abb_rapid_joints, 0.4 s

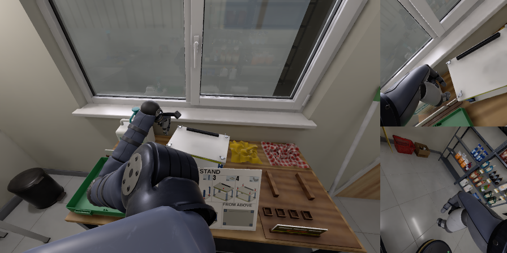R joints 88 9 -101 71 70 -110 142, 588 -105 307, 0 -1 -100, 13 -99 1, 7, tips 15 31 125, 16 62 125, 6 44 75, -9 41 66, -21 39 59. L joints -40 25 80 120 42 -87 17, 137 660 307, 0 0 -100, -47 -88 0, 7, tips 15 -31 124, 15 -62 125, 6 -44 74, -10 -40 66, -21 -39 59. Torso joints 834. Base. Head 72 39. Camera 77 82 797, 24 74 -63, 95 -31 0
T_ROB_R: MoveAbsJ [88.2,9.5,-100.7,71.3,69.9,-109.7,142.5], vmax, fine, tool0;
T_ROB_R: g_MoveTo 6.6;
T_ROB_R: Set_thumb [15.2,31.4,124.5];
T_ROB_R: Set_index [15.6,62.1,125.3];
T_ROB_R: Set_middle [6.4,44.0,74.7];
T_ROB_R: Set_ring [-9.5,40.6,65.8];
T_ROB_R: Set_little [-20.9,38.9,59.2];
T_ROB_L: MoveAbsJ [-40.1,25.0,80.2,119.6,42.0,-86.6,17.2], vmax, fine, tool0;
T_ROB_L: g_MoveTo 7.0;
T_ROB_L: Set_thumb [15.1,-31.0,124.2];
T_ROB_L: Set_index [15.3,-62.2,125.2];
T_ROB_L: Set_middle [6.3,-43.9,74.3];
T_ROB_L: Set_ring [-9.5,-40.1,66.3];
T_ROB_L: Set_little [-21.4,-38.8,59.4];
Set_torso [833.9];
Set_base [0.0,0.0,0.0];
Set_head [72.0,39.0];

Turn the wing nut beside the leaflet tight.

T_ROB_R: g_MoveTo 6.8;
T_ROB_R: Set_thumb [15.4,31.4,124.5];
T_ROB_R: Set_index [15.5,62.0,125.3];
T_ROB_R: Set_middle [6.3,43.9,74.7];
T_ROB_R: Set_ring [-9.5,40.6,65.1];
T_ROB_R: Set_little [-20.6,38.9,59.3];
T_ROB_L: MoveAbsJ [-38.3,20.0,74.8,117.1,37.4,-79.0,15.0], vmax, fine, tool0;
T_ROB_L: g_MoveTo 7.1;
T_ROB_L: Set_thumb [14.7,-30.8,124.2];
T_ROB_L: Set_index [15.4,-62.7,125.2];
T_ROB_L: Set_middle [6.2,-43.7,74.3];
T_ROB_L: Set_ring [-9.5,-40.1,66.4];
T_ROB_L: Set_little [-21.0,-38.7,58.6];
Set_head [71.9,39.0];
